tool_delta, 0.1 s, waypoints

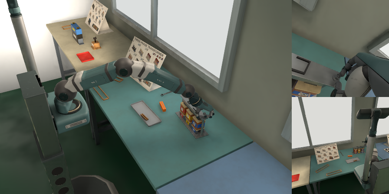R 330 999 1160, 0 100 0, 100 0 1, 7, tips 18 31 106, 18 63 108, 7 43 74. Base. Camera 1994, 0 59 81, 100 1 0

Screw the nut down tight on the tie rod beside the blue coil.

R503508500501500501501t500499500i500500500m500500499 B500500500
